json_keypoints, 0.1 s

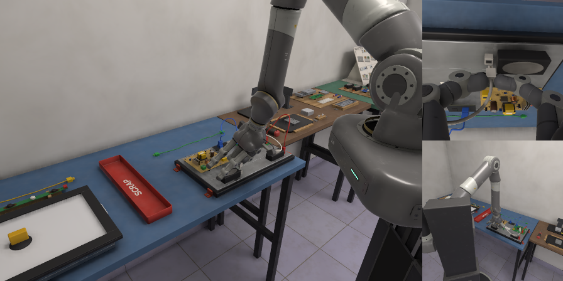R 337 -381 876, 24 -20 -95, 74 68 4, 6, tips 0 -18 158, 30 126 155, 0 12 160, -30 123 158. Base. Camera 404 540 1447, 4 -89 -46, -100 -6 3
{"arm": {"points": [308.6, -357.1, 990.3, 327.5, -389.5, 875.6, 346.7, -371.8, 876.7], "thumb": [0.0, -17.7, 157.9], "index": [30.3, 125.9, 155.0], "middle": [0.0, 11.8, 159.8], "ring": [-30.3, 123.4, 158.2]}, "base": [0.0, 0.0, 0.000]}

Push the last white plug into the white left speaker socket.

{"arm": {"points": [304.4, -356.6, 987.3, 325.0, -386.7, 872.6, 339.9, -373.4, 873.5], "thumb": [0.0, 2.2, 144.2], "middle": [0.0, -19.0, 137.4], "ring": [-30.3, 125.5, 155.6]}, "base": [0.3, 0.0, 0.000]}
